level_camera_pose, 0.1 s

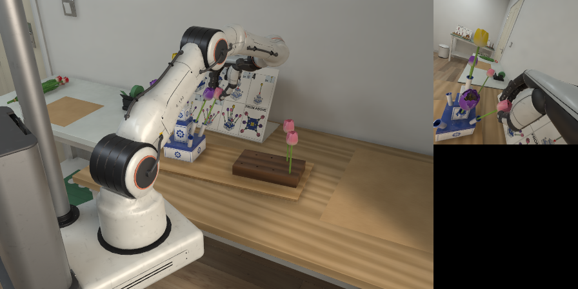R -7 612 1505, -38 92 11, -53 -31 79, 25, tips 21 43 176, 33 88 177, 9 91 178, -15 61 79, -31 60 72. Base. Camera 850, -1 49 87, 100 2 0
R498653626462592511447469579025t500500500i500500500m500500500r500500500l500500500 B500500500

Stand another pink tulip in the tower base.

R498653626462592511447469579022r500501500l501500500
